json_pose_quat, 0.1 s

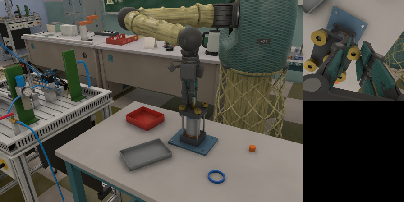R 671 -343 181, 0 1 -100, -97 22 0, 22. Base. Camera 1600 -281 607, -88 -21 -43, -21 98 -5
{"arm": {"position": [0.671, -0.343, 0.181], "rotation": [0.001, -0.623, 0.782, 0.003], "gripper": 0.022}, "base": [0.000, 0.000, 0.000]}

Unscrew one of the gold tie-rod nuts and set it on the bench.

{"arm": {"position": [0.671, -0.342, 0.181], "rotation": [0.000, -0.786, 0.618, 0.003], "gripper": 0.010}}
